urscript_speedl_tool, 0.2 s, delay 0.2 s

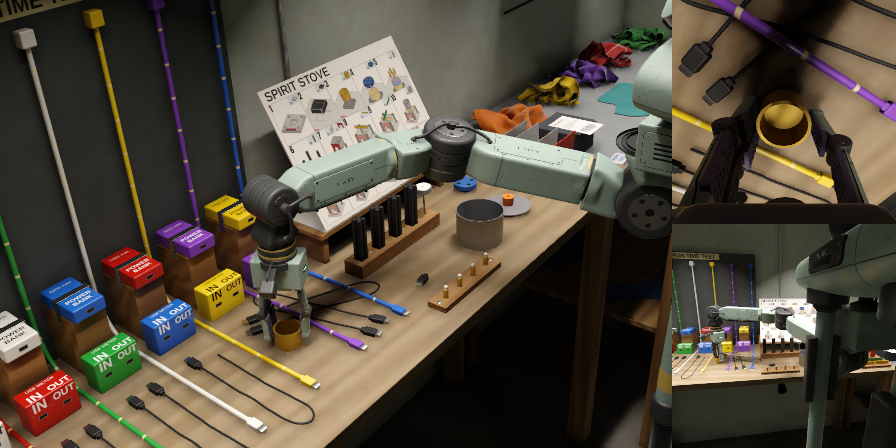R -146 808 1092, 0 100 0, 98 0 -19, 49. Base. Camera 1703, -4 49 87, 100 8 0

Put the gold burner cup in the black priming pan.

speedl(in_tool([0.037, 0.021, -0.072, 0.00, 0.00, -0.17]), a=5)
rq_move(168)
set_base([0.000, 0.000, 0.00])
